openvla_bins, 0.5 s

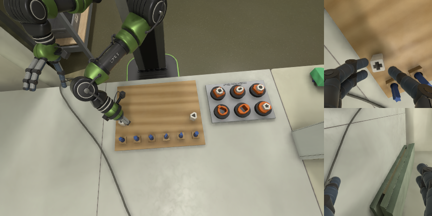R -408 -83 578, -12 97 20, -15 19 -97, 126, tips 0 -75 146, 12 74 147, -12 74 147. L -184 48 706, 2 33 94, 84 50 -20, 34, tips 0 26 146, 12 -24 147, -12 -25 147. Base. Camera 742, -6 -35 -93

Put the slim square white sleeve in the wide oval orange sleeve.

128 128 128 128 128 128 255 128 128 128 128 128 128 128 128 128 129 133 142 128 128 128 68 128 128 128 128 128 128 128 128 128 128 128 128
